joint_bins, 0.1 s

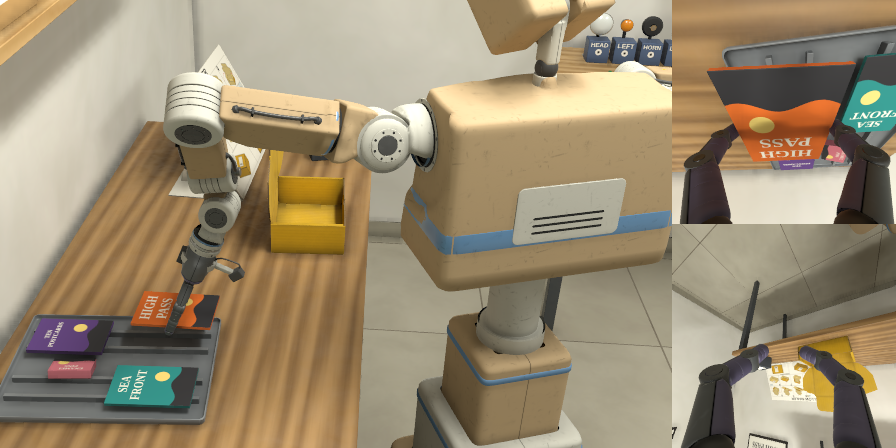R joints 79 64 -84 139 -55 -28 24, 378 -208 205, 50 40 -77, -63 78 0, 36, tips 0 -26 146, 0 26 147. L joints -12 106 -40 120 -37 -30 93, 193 601 79, 12 35 -93, -94 33 0, 100, tips 0 59 147, 0 -57 147. Torso joints 559. Base. Camera -1209 724 1048, 83 -26 -49, -28 -96 3

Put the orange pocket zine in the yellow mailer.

128 128 128 128 128 128 128 73 128 128 128 128 128 128 125 123 146 138 111 126 127 172 128 128 128 128 128 128 128 128 128 128
